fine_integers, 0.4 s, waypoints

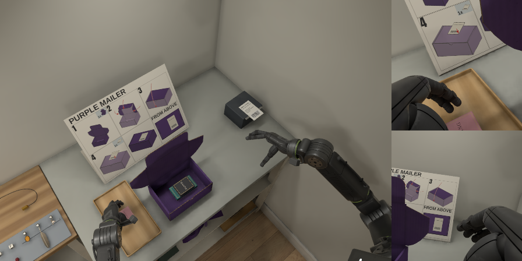R 533 -201 221, 26 59 -77, 96 -7 28, 81, tips 13 -10 103, 18 89 104, 3 90 105, -11 90 102, -24 88 86. L 626 260 34, 5 -41 -91, -99 -13 0, 62, tips 13 -2 105, 20 -77 106, 6 -77 105, -8 -34 55, -18 -33 50. Base. Camera 202 247 1101, 47 -30 -83, -50 -86 2
53267,-20056,22138,-19222,-19661,-9393,8060,1254,-1039,10328,1774,8905,10425,331,8967,10526,-1055,8996,10216,-2366,8788,8574,62580,26043,3435,21257,-18604,4525,6192,1274,-229,10453,2013,-7688,10559,560,-7674,10513,-843,-3406,5523,-1815,-3312,4964,0,0,0

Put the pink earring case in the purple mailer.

53226,-20104,22166,-19260,-19607,-9409,8060,1252,-1034,10329,1775,8898,10428,330,8961,10528,-1056,8989,10218,-2366,8784,8576,62549,26074,1747,21209,-18717,4514,6224,1270,-145,10450,2010,-7710,10558,561,-7593,10514,-849,-3386,5498,-1795,-3322,4966,13,-18,-2
